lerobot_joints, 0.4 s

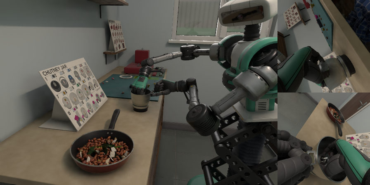R joints 92 42 -93 89 106 -51 -43, 545 -73 857, 6 -2 -100, 16 99 -1, 17, tips 14 25 124, 15 70 125, 6 44 64, -10 41 57, -21 40 52. L joints 52 11 -83 109 -28 -81 -3, 482 -99 892, 86 40 -30, -42 91 0, 12, tips 15 -28 124, 15 -65 125, 7 -45 63, -10 -43 56, -22 -41 51. Torso joints 216. Base. Camera 394 933 1244, 15 -94 -32, -99 -17 3
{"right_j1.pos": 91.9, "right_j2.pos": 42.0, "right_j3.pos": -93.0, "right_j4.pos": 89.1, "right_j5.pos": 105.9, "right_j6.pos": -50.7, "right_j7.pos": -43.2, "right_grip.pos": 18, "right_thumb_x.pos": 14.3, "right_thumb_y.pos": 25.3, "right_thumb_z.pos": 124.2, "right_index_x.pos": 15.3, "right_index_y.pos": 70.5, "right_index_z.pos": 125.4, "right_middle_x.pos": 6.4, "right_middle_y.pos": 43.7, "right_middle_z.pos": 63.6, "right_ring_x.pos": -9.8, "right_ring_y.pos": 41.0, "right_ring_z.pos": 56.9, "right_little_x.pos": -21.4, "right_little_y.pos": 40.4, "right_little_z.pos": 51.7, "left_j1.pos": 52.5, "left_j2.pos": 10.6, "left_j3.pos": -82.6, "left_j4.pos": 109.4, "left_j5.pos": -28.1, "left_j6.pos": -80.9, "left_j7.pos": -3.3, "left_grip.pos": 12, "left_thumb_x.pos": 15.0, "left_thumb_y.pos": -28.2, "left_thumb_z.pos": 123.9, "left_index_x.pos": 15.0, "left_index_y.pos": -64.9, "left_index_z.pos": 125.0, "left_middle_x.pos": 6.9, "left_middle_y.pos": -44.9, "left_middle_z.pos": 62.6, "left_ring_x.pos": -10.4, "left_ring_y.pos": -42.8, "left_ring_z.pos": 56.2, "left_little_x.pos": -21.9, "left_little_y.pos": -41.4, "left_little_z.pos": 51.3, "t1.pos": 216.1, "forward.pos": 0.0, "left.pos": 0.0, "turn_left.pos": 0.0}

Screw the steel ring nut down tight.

{"right_j1.pos": 98.0, "right_j2.pos": 44.6, "right_j3.pos": -101.7, "right_j4.pos": 103.6, "right_j5.pos": 68.0, "right_j6.pos": -44.6, "right_j7.pos": 23.9, "right_grip.pos": 2, "right_thumb_x.pos": 17.1, "right_thumb_y.pos": 41.4, "right_thumb_z.pos": 120.2, "right_index_x.pos": 17.2, "right_index_y.pos": 54.1, "right_index_z.pos": 121.4, "right_middle_x.pos": 6.0, "right_middle_y.pos": 44.2, "right_middle_z.pos": 63.5, "right_ring_x.pos": -10.3, "right_ring_y.pos": 42.8, "right_ring_z.pos": 55.6, "right_little_x.pos": -21.2, "right_little_y.pos": 40.9, "right_little_z.pos": 51.2, "left_j1.pos": 52.5, "left_j2.pos": 10.5, "left_j3.pos": -82.5, "left_j4.pos": 109.3, "left_j5.pos": -28.1, "left_j6.pos": -80.9, "left_j7.pos": -3.4, "left_grip.pos": 0, "left_thumb_x.pos": 20.4, "left_thumb_y.pos": -64.2, "left_thumb_z.pos": 107.9, "left_index_x.pos": 21.7, "left_index_y.pos": -30.3, "left_index_z.pos": 108.5, "left_middle_x.pos": 6.9, "left_middle_y.pos": -44.4, "left_middle_z.pos": 62.9, "left_ring_x.pos": -10.6, "left_ring_y.pos": -43.1, "left_ring_z.pos": 56.1, "left_little_x.pos": -21.5, "left_little_y.pos": -41.4, "left_little_z.pos": 51.3, "t1.pos": 215.3, "forward.pos": 0.0, "left.pos": -0.1, "turn_left.pos": 0.0}
